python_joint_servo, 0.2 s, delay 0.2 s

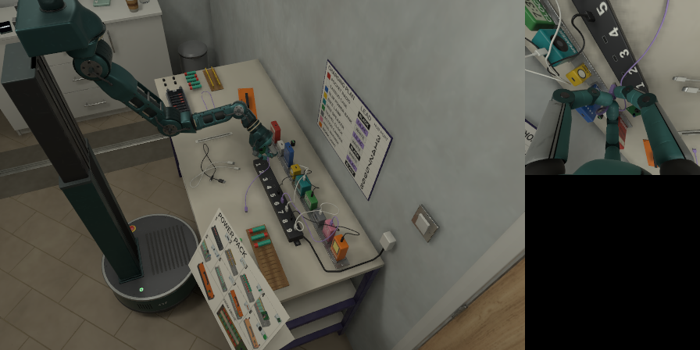R joints 9 27 76 -35 -64 -120, 613 -151 140, 25 -7 -97, -47 86 -19, 2, tips 0 -9 137, 10 6 155, -7 4 137. Torso joints 823. Base. Camera 221 -1145 1298, 22 60 -77, 94 -34 1
arm.servo_j([0.165, 0.465, 1.321, -0.618, -1.112, -2.100])
arm.gripper.move(0.002)
arm.move_thumb(0.000, -0.009, 0.137)
arm.move_index(0.010, 0.006, 0.155)
arm.move_middle(-0.007, 0.004, 0.137)
torso.move(0.823)
base.move(0.000, 0.000, 0.000)

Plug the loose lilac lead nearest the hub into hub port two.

arm.servo_j([0.194, 0.464, 1.181, -0.531, -0.964, -2.096])
arm.gripper.move(0.000)
arm.move_thumb(0.000, 0.003, 0.127)
arm.move_index(0.005, 0.003, 0.152)
arm.move_middle(0.008, -0.004, 0.122)
